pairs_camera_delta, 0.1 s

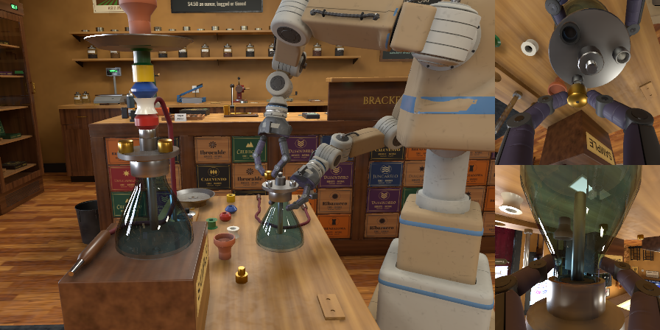R 96 110 1042, -67 59 -46, 65 16 -74, 49, tips 0 -33 145, 0 32 146. L 58 18 999, -12 99 2, 83 12 -55, 18, tips 0 18 145, 0 -17 145. Base. Camera 462, -1 -97 -22

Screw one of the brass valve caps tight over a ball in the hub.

R: position x=+1 y=+3 z=+2 rotation rx=+0.3 ry=+0.0 rz=-0.3 grip=-15 thumb thumb_x=+0 thumb_y=+24 thumb_z=-7 index index_x=+0 index_y=-34 index_z=-12 | L: position x=+0 y=+6 z=+2 grip=-15 thumb thumb_x=+0 thumb_y=-20 thumb_z=-9 index index_x=+0 index_y=+30 index_z=-14 | base forward=+0 left=+0 turn_left=+0.0
